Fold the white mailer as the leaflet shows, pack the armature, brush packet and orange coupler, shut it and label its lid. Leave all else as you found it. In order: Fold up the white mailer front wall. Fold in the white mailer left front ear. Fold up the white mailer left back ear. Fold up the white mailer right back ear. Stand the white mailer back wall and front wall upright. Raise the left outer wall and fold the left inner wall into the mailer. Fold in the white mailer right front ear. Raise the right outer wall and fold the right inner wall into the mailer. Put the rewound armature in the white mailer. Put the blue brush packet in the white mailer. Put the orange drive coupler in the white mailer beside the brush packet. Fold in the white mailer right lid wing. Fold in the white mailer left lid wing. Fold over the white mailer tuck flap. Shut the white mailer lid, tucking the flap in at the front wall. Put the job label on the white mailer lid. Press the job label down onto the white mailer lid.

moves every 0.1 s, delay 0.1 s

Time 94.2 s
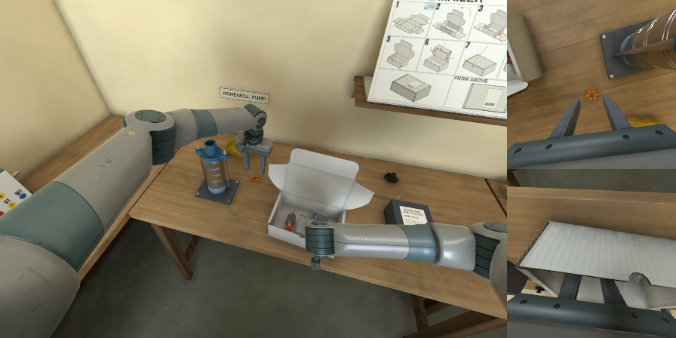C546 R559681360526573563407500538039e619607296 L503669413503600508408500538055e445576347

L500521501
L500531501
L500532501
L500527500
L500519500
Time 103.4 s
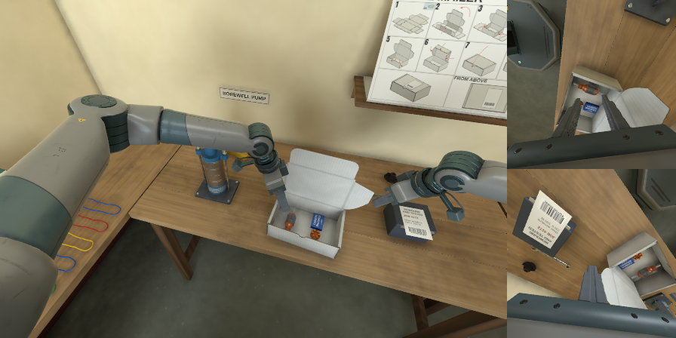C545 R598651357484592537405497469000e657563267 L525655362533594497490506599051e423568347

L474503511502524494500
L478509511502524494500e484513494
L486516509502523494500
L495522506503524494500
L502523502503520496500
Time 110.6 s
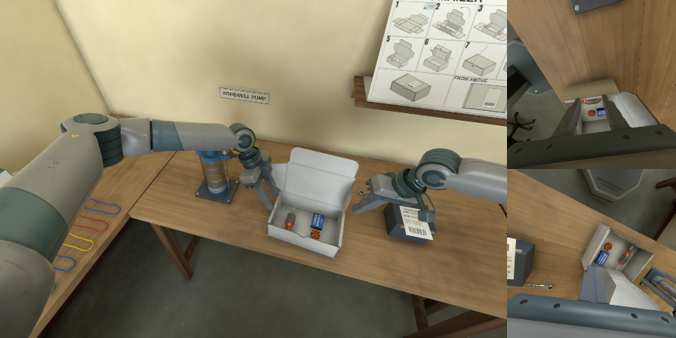C546 R580651351472593525405470503000e654566273 L518661367539591484538500593051e416576344

hold
hold
R498499498
hold
hold
R499499498
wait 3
R499500495502493499540 L491485501500497500460
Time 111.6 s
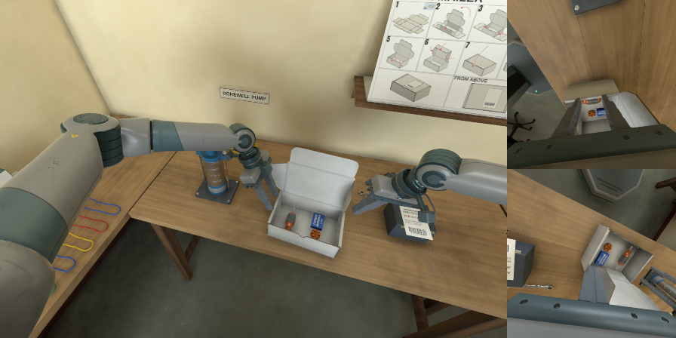C545 R579651351472593525405470503000e654566273 L518661367539591484538500593051e416576344

R500501490505486498540 L483473504500493500460
R500502486506480497540 L474471507500487500467
R500501485507478497540 L469480508499482500500
R500502485507477497540 L467488510499479500500e468487491
R499502486507477497514 L468492513499477501500
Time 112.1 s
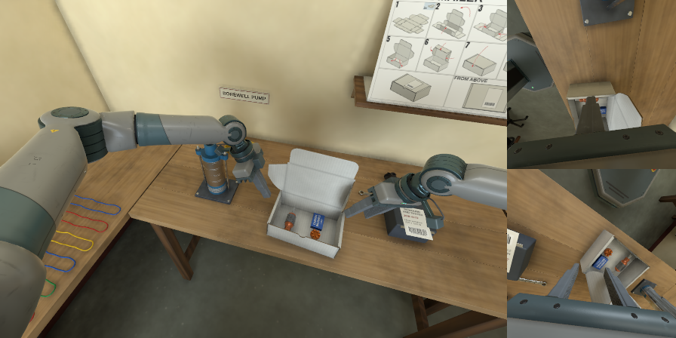C545 R580652347469592525405473483076e655567270 L511654369540591489526500596000e408572343

R499503486506477497500 L474493519499477501500
R499504487506478497500 L481494524499477501500
R498506489507478497500 L492496528499477501500
R496509492507478497500e499500502 L502497530499476501500
R494510496507478497500e497502506 L510498531499476501500
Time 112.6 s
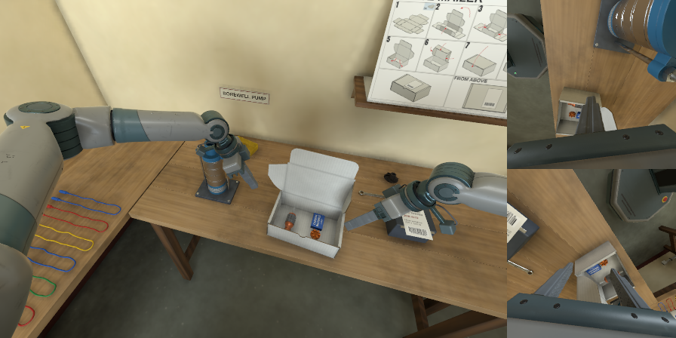C545 R580653342466591523415480451090e657567266 L502651378541591501493502600000e400568341

R493511499506477497500e495504510 L514498531499476501500
R493511502506477497500e494505512 L516499531499477500500
R493511503507477497500 L515499529500478500500
R493511504507478497500 L511499520500484500500
R492510504507478496500
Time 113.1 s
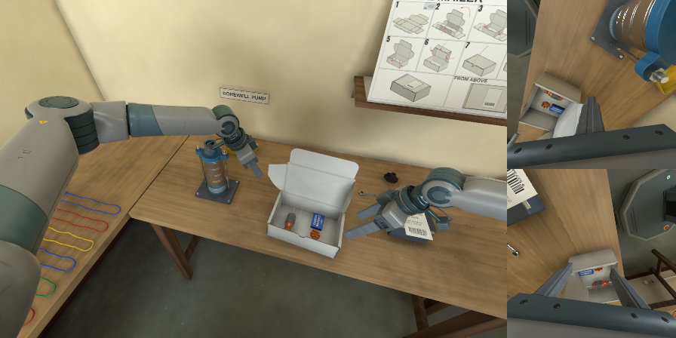C546 R577658342462591519435489425090e655568268 L507651391538592512461504592000e408567344

R492510504507478496500
R492509504506479497500
R493510503505485498500
R495509502 L499499499
R496510500
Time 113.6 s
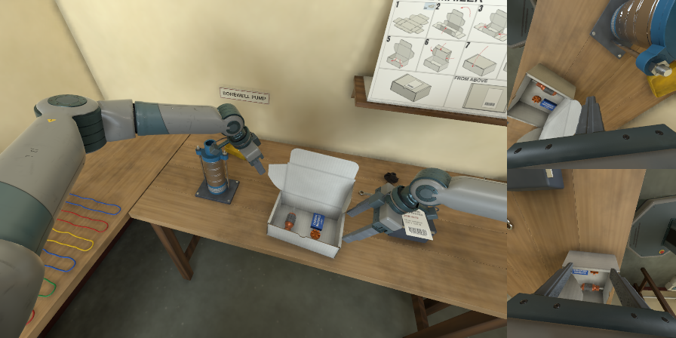C546 R574663344461591516460499408090e653571273 L509651394537592515454504589000e411566345

R497510500
R497513500
R498514500
R499513499
R500513499
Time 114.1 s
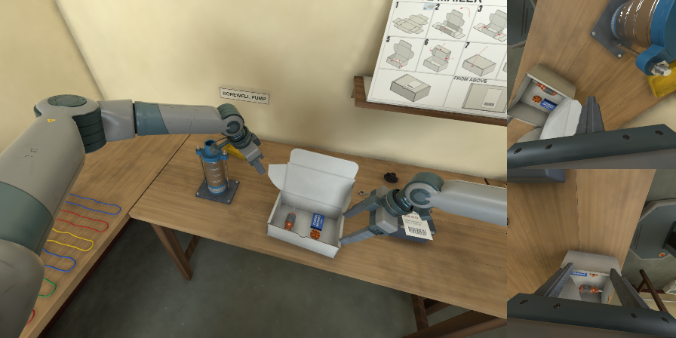C545 R573666345460590516462500407090e652573274 L509651394537592516454503589000e411566345

R500513499
R500513499499500498500
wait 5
L500500501
hold
hold
L500500501
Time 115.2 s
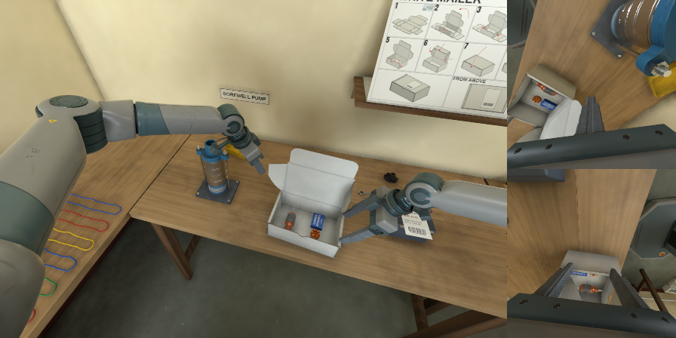C545 R574666346459590517462500407090e652574275 L509651395537592516454503589000e412567346

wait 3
L507500500
L514501500
L520501498
L519500495500501501500e516498504
L511500485e506495502
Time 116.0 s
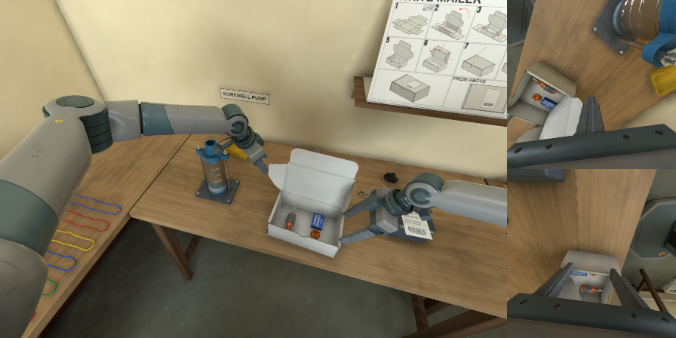C545 R574666346459590517462500407090e652574275 L512651395537592515454503589000e415567347

L502499476500500500500
L501501470498498499500
L505501469495496498500
L509501474490492498500
L509501480487488497500
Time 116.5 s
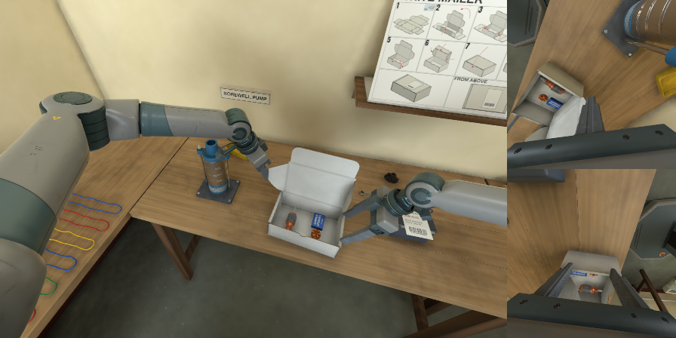C545 R574666345460590516462500407090e653573275 L514651387536592515452504588000e414566346

L509501484484485497500
L508502486483484497500
L508502486483484498500
L509502486483484499500
L510500487484484499500e510502502
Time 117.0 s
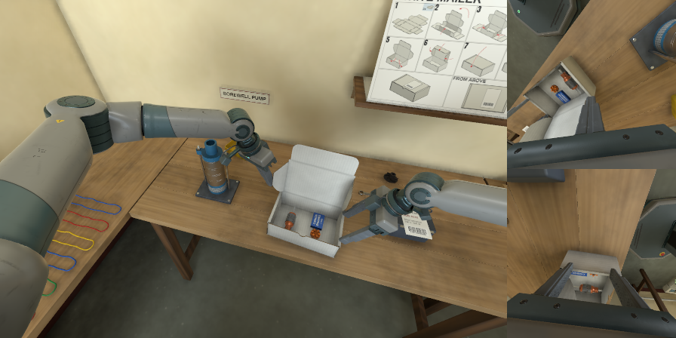C545 R574666346459590517462500407090e652573275 L517651380537593504437523574000e415568347

L510500488484484499500
L510500489484484500500
L510500490484484500500
L511500491484485501500
L514500492485486501500
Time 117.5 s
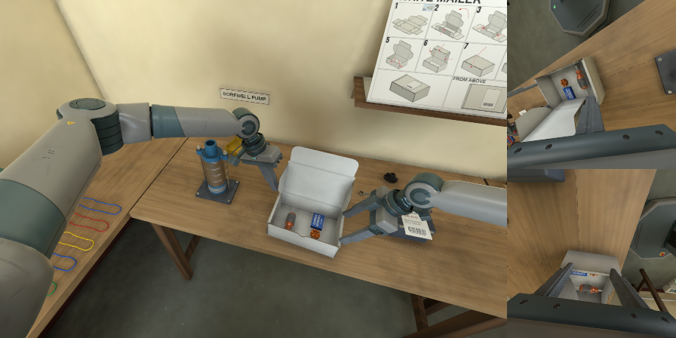C545 R574666345459590517462500407090e652574275 L520651375538592491422537551000e419569347

L525500493490490501500
L538500495
L546500505498498500500
L545500515e549505503
L532500516e538502502
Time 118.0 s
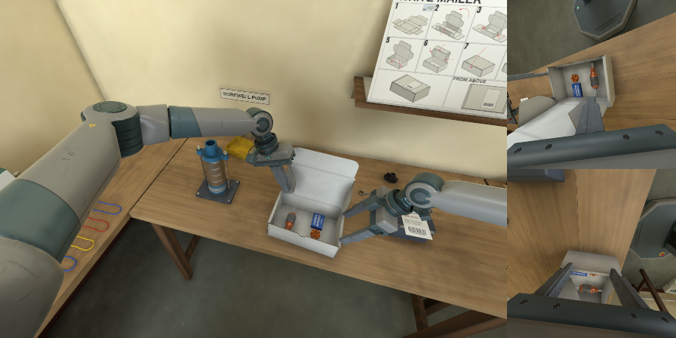C545 R574666345460590517462500407090e652574275 L531651373538591484416542535000e430572349

hold
hold
hold
hold
hold
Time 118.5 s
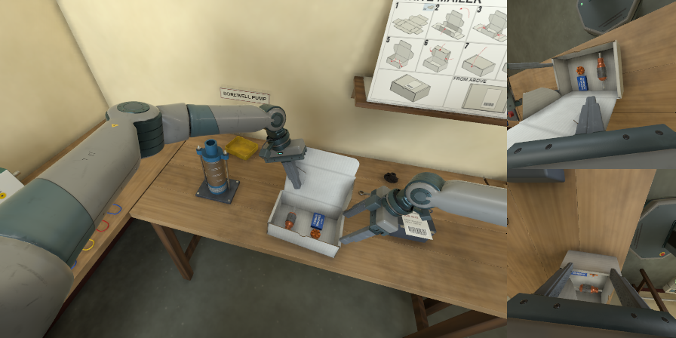C545 R574666346460590517462500407090e653573275 L539651376539590483416543534000e439572349

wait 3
L498501499
L486501491
L470501483
L456500486502501501500
L450500496503502500500
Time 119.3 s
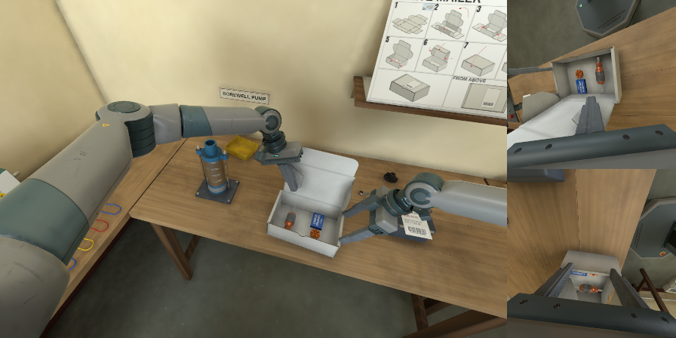C545 R573666346459590517462500407090e652574275 L534651373539591483416542534000e434572349

L460500504506506499500
L474500507510510499500e475494496
L485500507513514499500
L490500508514515500500
L490500509514515500500
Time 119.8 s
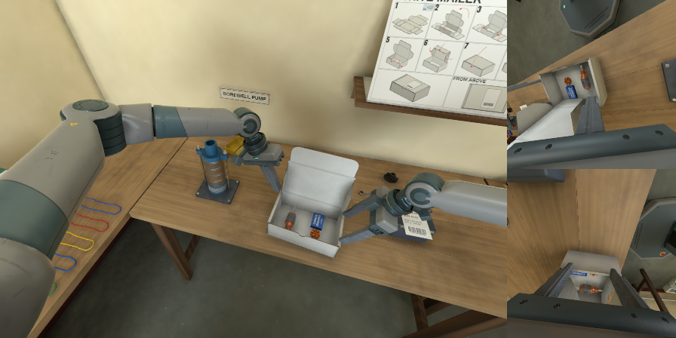C545 R574666346459590517462500407090e652574275 L521651374539592490422539549000e420570347

L490498509514515500500
L490486505512517499500
L490473501510520499500
L490462497508521498500
L491459496507522498500e487479498
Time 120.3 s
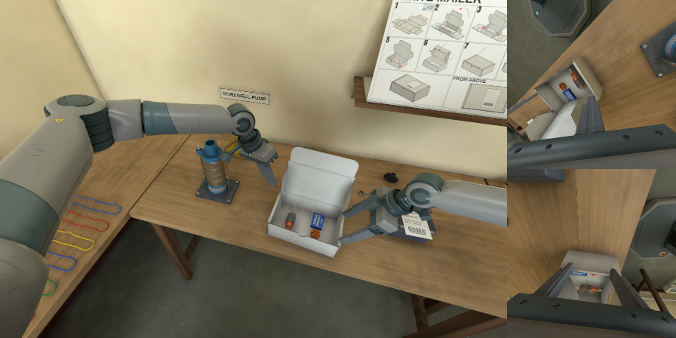C545 R574666346459590517462500407090e652574275 L517646377538592497437528572000e415567347

L491458495506522498500e488478498
L493457496506523498500
L497457497506523498500
L502457500507523498500
L509458503507522498500
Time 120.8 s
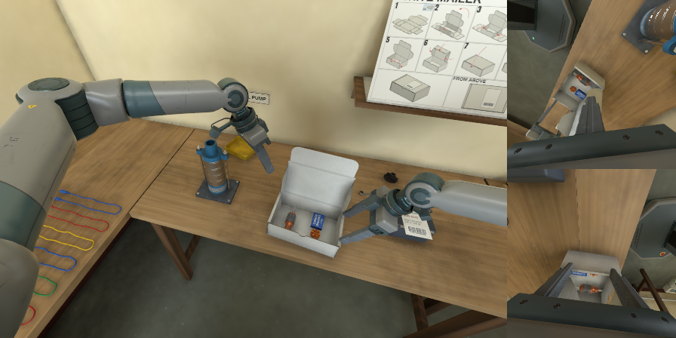C545 R574666346459590517462500407090e652574275 L514628375540591493465522591000e410558346

L514460505507522498500
L520462506506522498500
L524465506506523498500e529486507
L530471506507523498500e534485507
L535478504507523498500e539489507
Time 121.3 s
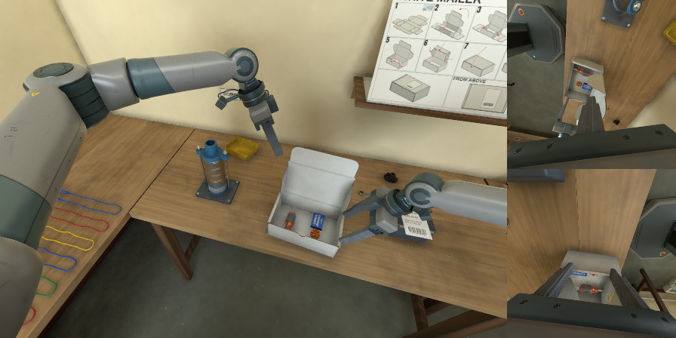C545 R574666346459590517462500407090e652574275 L521612377540591489496513599000e416553348

L539489502507522498500
L542497501507522498500
L543503500507522498500
L541505499507521498500
L529504499505515499500
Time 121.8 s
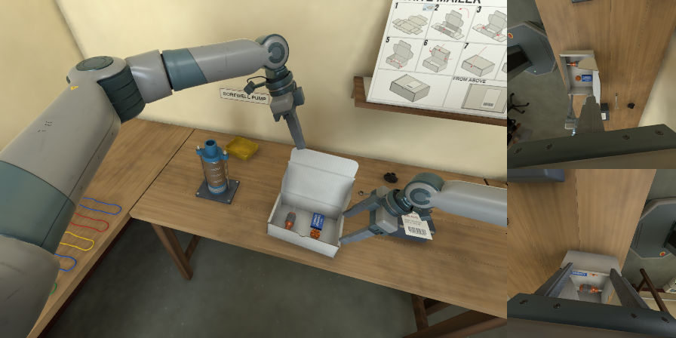C545 R574666346459590517462500407090e652574275 L538608377538591485529503596000e434551350

hold
L504501501
L500500501
hold
hold
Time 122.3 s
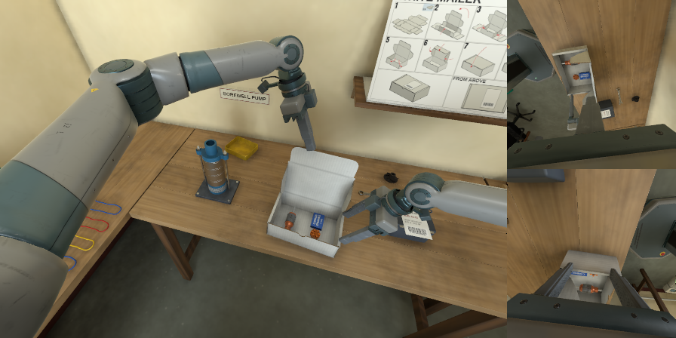C545 R574666346459590517462500407090e652574275 L543609377537592485538500592000e442552350

L500500500500500500540
L499500500500500500540
L499500501500500500540
L499500501500500500539
hold
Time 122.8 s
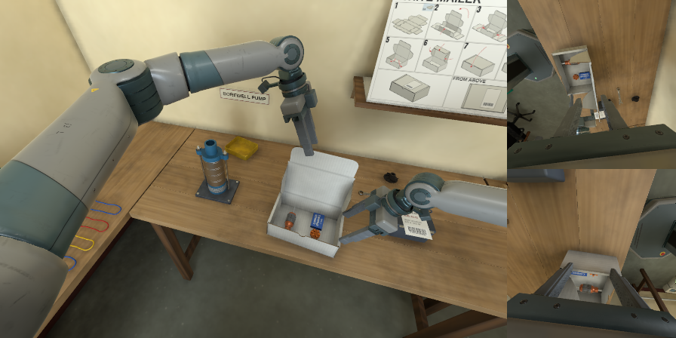C545 R573666346459590517462500407090e652574275 L543609377537592485538500592062e442552350

hold
L499505500
L499514500
L499523501
L500527501e501513500
L500524501
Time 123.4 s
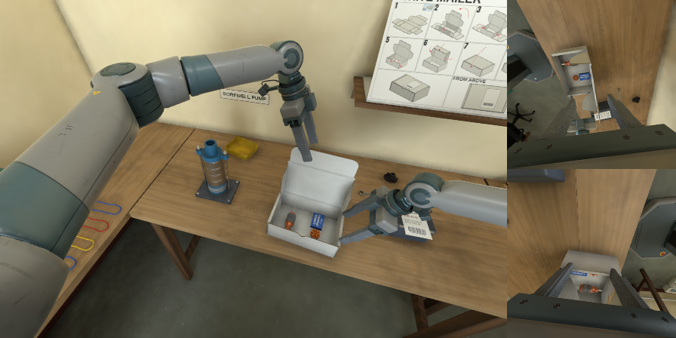C545 R573666346459590517462500407090e652574275 L543613377537592485538500592076e442554350

hold
hold
hold
hold
hold
hold
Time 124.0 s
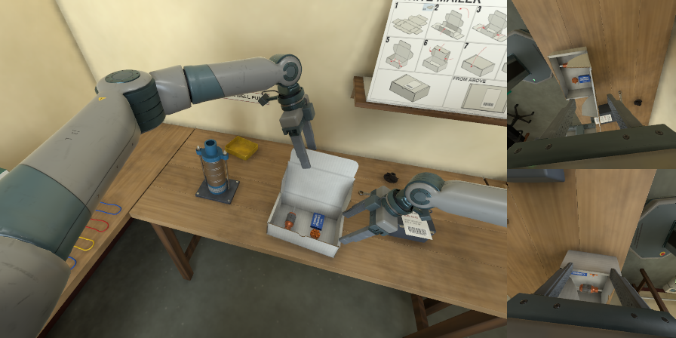C545 R573666346459590517462500407090e652574275 L544619377537592485538500592076e442557350

L498500500
hold
hold
L499501501
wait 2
L500500500
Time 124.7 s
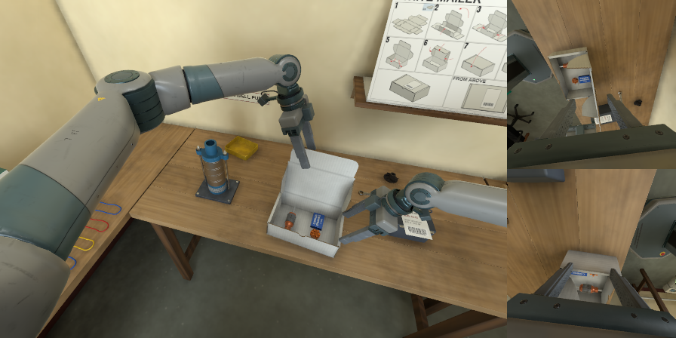C545 R573666346459590517462500407090e652574275 L543619377537592485538500592076e442557350

L500500500500500500460
L499500500500500500460
L499500500500500499460
L499500500500500499464
hold
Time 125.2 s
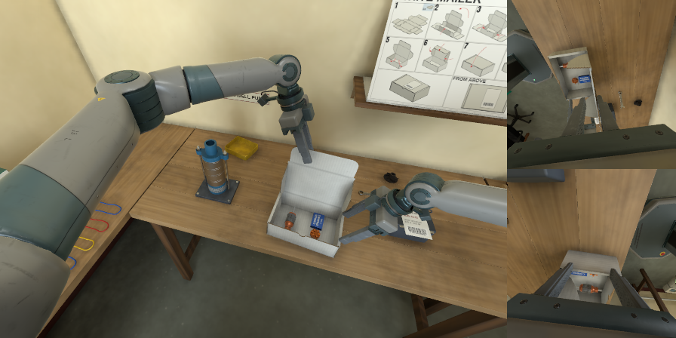C545 R573666346459590517462500407090e652574275 L543619377537591485538500592012e442557350

hold
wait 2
L498500498507501498500
L497501495514501495500
L496501493519501493500
L495502492521500492500
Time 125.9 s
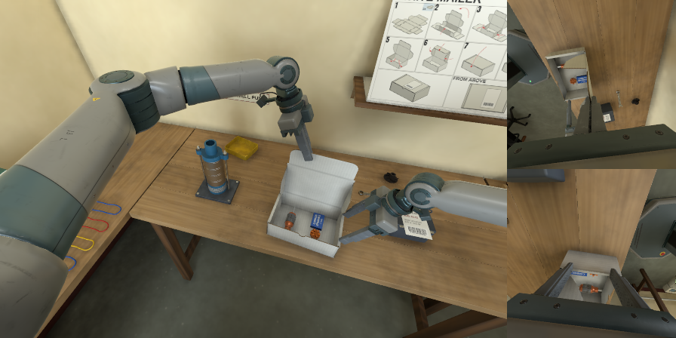C545 R573666345459590517462500407090e652574275 L543619377540591490538493592002e438557350

L495503492521500492500
L495503492522501491500e468499496
Re496503506 L496504493522501491500
L496505493522501491500
L496506493522501491500
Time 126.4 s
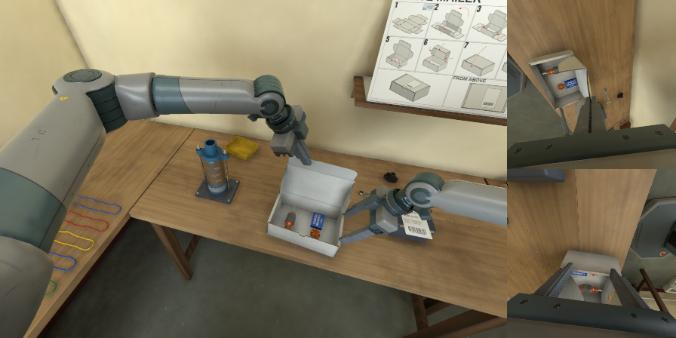C545 R573666346459590517462500407090e652573275 L542619373551584517535461585002e424556349

L496506494522501491500
L497507494522501492500
L497507495521501492500
L497508495521501492500
L498508496521501492500
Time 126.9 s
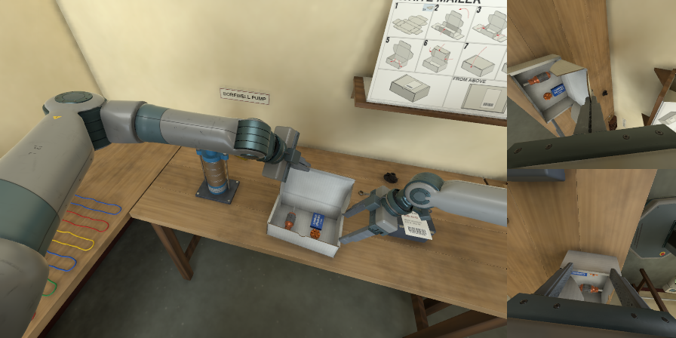C545 R573666346459590517462500407090e652573275 L540622370561568542528433568002e415567347

L498509496521501492500
L498509497521501492500
L498509497521501492500
L499509498521501492500
L499509498521500492500e492549477
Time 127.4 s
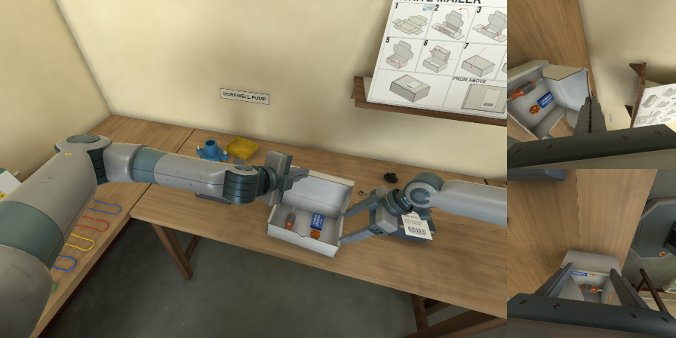C545 R573666346459590517462500407090e652573275 L539624368568544559518412544002e410589340

L499510499521500492500e492548475
L499510499521500492500e494547473
L499510499521500492500e495546471
L499510500521500492500e497544470
L499510500521500492500e500541470
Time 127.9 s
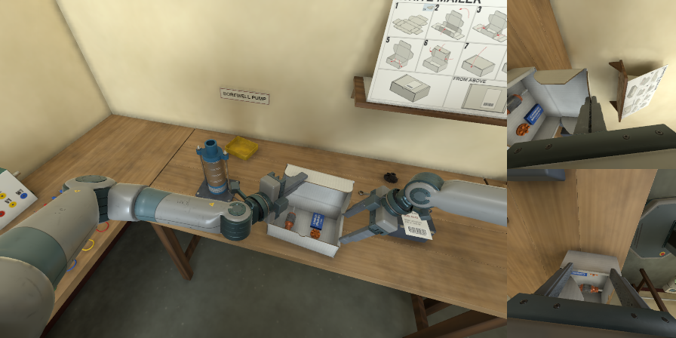C545 R573666346459590517462500407090e652573275 L539628367572515568506401515002e407609329

L500510501521500492500e503539471
L500509501520500492500e506533475
L500507500514499495500
hold
hold
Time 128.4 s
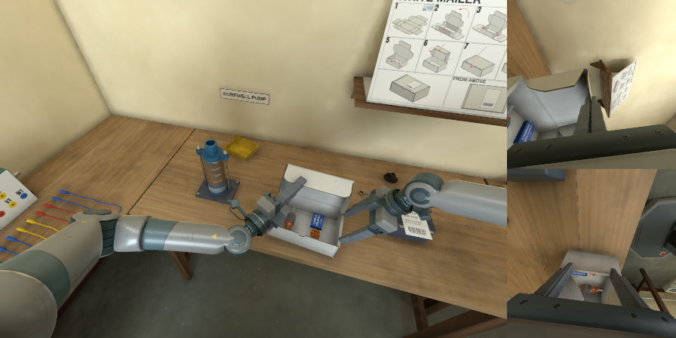C545 R573666346459590517462500407090e652573275 L539632367573486567494401485002e407625318

hold
hold
L500501501500499500540
L500501501500499500540
L500501501500499500540
L500500500500499500540
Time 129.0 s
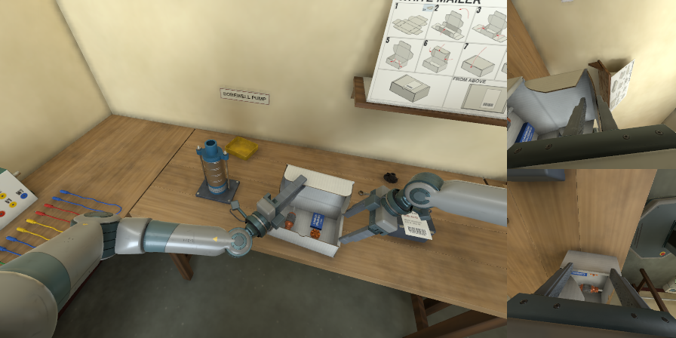C545 R573666346459590517462500407090e652573276 L539632367572484567494401484041e407625318

L500500500500500500539
hold
L499499500499500500500
L500493498494498503500
L501486495487497506500
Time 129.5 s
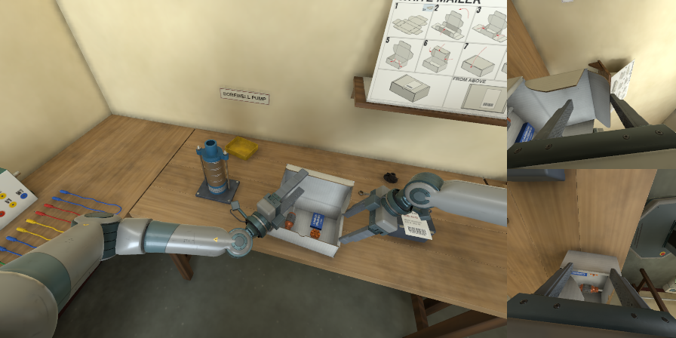C545 R573666346459590517462500407090e652573275 L539632367572485567494401484090e407625318

L502480493482497508500
L503479492480497510500
L503479493480497510500
L504479495480497510500
L504479498479497510500e520456535
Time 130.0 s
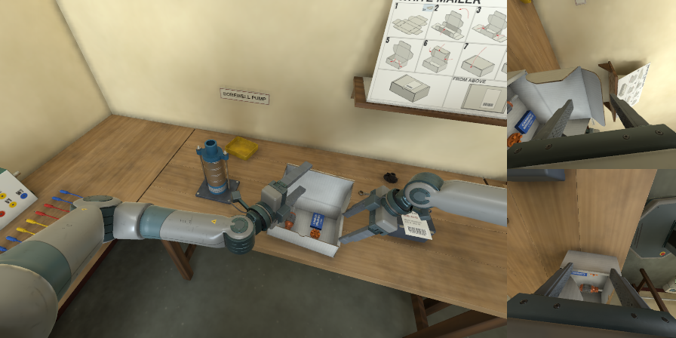C545 R573666346459590517462500407090e652573276 L540625364569508572504400506090e409616326

L505478500479497511500
L505477503479496511500
L505477505479496511500
L504478507479496510500
L504478508479497510500
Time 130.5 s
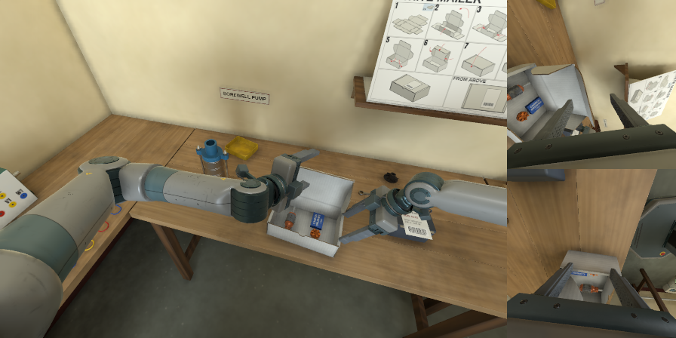C545 R573666346459590517462500407090e652573275 L541615365562538568518408535090e418597339

L505479510479497510500
L506480512479497510500
L506483517480496510500
L507486520480496510500
L508489526481496510500
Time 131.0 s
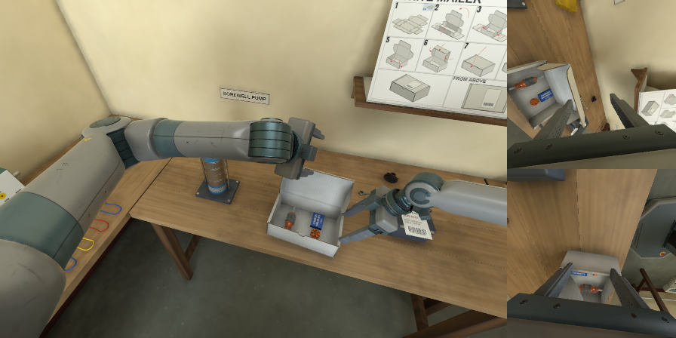C545 R573666346459590517462500407090e652573275 L544607369552565556528425561090e427578347

L508495529482497509500
L506511530
L502528525493499503500
L496534507496499502500
L490532487495498504500e498512498
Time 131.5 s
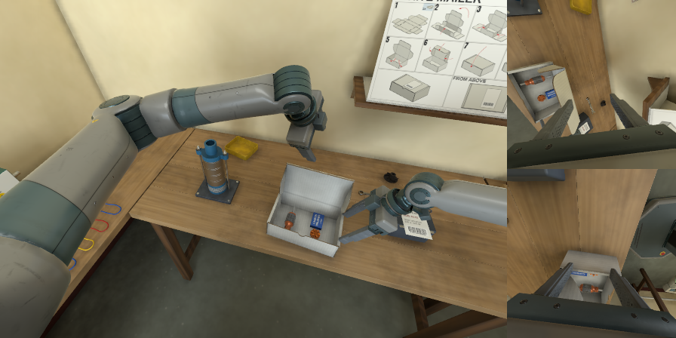C545 R573666346459590517462500407090e652573275 L547607380541581542532444576090e436570349

L487528473494498505500e498509498
L486530468493498507500e501506499
L487535471492498508500e504512498
L489538475491498508500e507514498
L490539477490498509500e510514498
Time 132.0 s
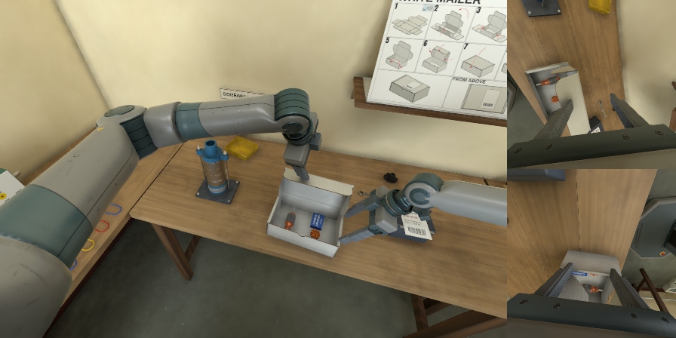C545 R573666346459590517462500407090e652573275 L542621372534587536534453581090e436574349

L490540478490498510500
L490541478489498511500
L491542480488498512500
L492543483487498512500
L493545486487498513500
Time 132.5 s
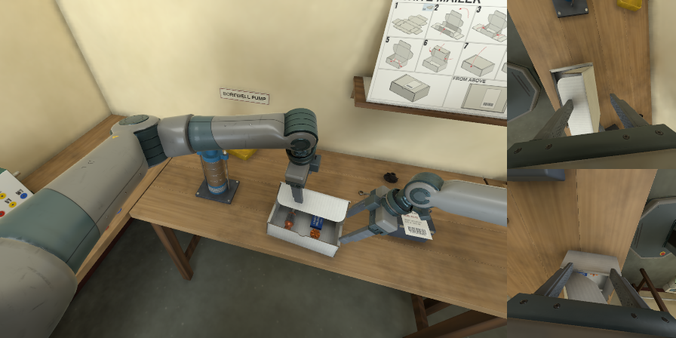C545 R573666346459590517462500407090e652573275 L539637363520595523537471588090e441579348

L495546490489499512500
L496545492490499510500
L497540495493500507500
L497533496
L497526496
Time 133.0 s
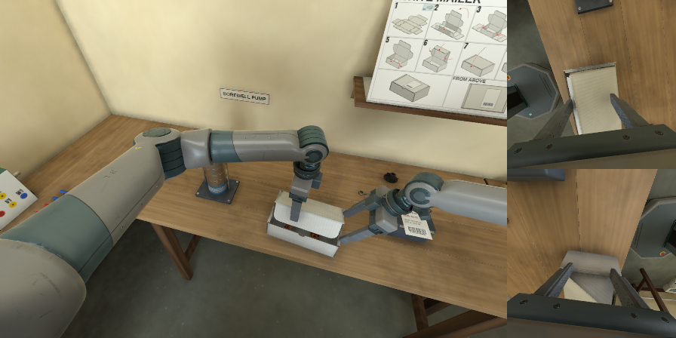C545 R573666346459590517462500407090e652573275 L536655357503600506539493592091e450586346

L496522493502500499500
L494513488
L492505483
L490503477499500500500
L489503475
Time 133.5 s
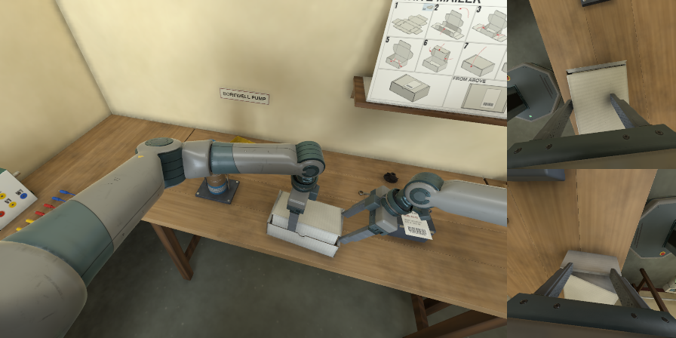C545 R573666346459590517462500407090e652573275 L535662353503600507538492592091e448591344

L490506476498500501500
L491510480
L494513486
L496514493
L498510497
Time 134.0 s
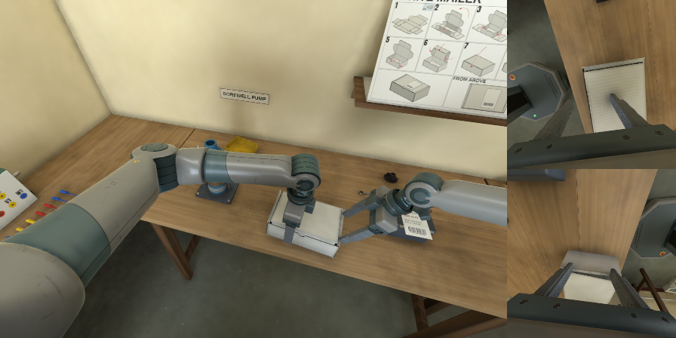C545 R573666346459590517462500407090e652573275 L531665345502600506538494592090e445595343

hold
hold
R502504497499500497462 L498493501e500492503
R504495496500500497500 L497485503499499500500
R509485489505501493500 L495481510498493499500
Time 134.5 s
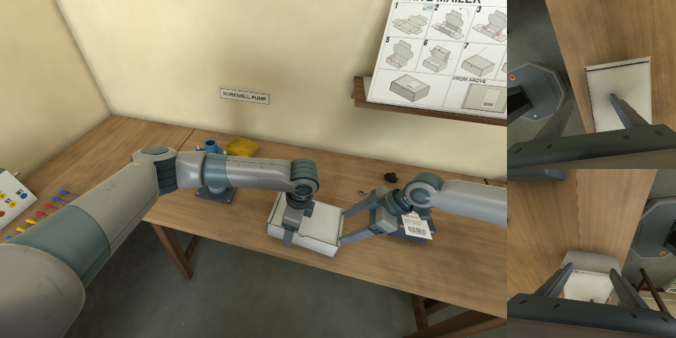C545 R573666346459590517462500407089e652573275 L530667344502600506538494592090e444596343

R512475480511502490500 L494483515496486498500
R519470476516502487500 L492486520496481497500
R525474474518502486500 L492488522495478497500
R532483478518503486500 L492490524495477497500
R537491481518503486500 L493491525495477497500
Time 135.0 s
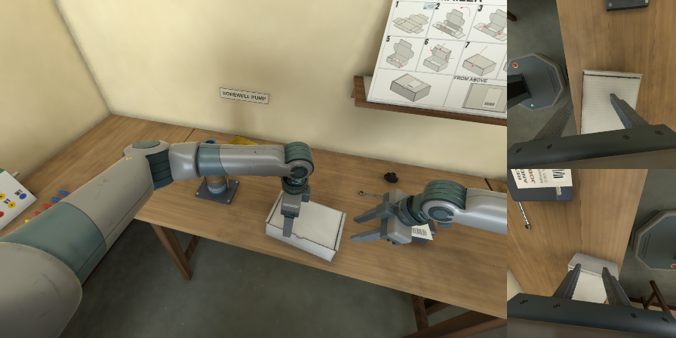C545 R579658338472591531462519410052e658569264 L528660349504600501521498598090e441592343

R541497484518503486500 L493492525495478497500
R541500485519503485500 L493491525496478497500
R542501485519503485500 L492491524496478497500
R541501485519502485500 L492490524496478497500
R542501485518502486500 L492491524495478497500
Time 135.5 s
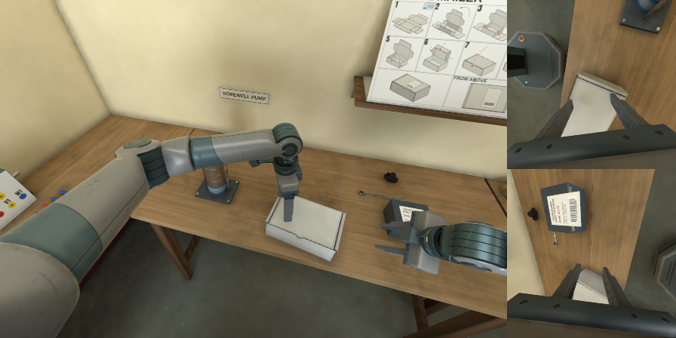C545 R596657331492583555465549420052e663570244 L526657360508600496488505599090e437592343

R542501486518503486500 L492491524495477497500
R542501486519503486500 L492491524495477497500
R541501487519503485500e502502476 L492491524496477497500
R541504492519502485500 L492490524496478496500
R539507500519502486500 L493491523496479497500
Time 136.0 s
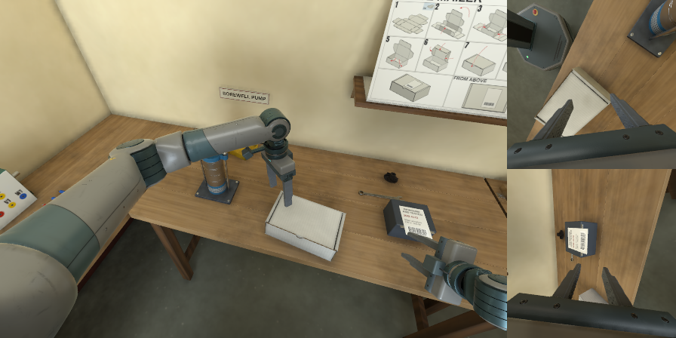C545 R614658325510566574475574437052e665571229 L523653370514599492457513589090e434592343

R533514514517502487500 L495493516497485497500
R524517524515502489500
R514514522
R506507513505501496500 L499500500
hold
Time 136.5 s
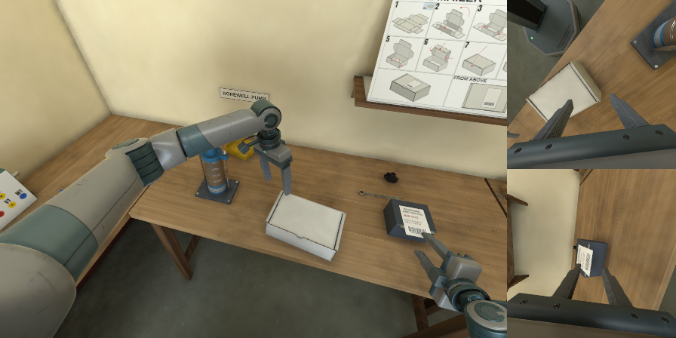C545 R627663330522545586487589456052e663578232 L521651377519598492441518579090e433591343

hold
hold
hold
hold
L499499499
R499499500 L499498498
